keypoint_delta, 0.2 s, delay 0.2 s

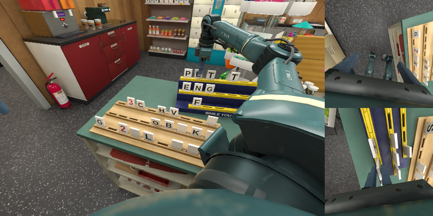R 197 293 625, -1 100 1, -17 0 -99, 14. L -363 166 149, 0 100 0, 73 0 68, 110. Base. Head -43 41. Camera 472, 0 66 75, 100 0 0

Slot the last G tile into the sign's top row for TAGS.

R496463498500499507499499492 L500500500 B500500500
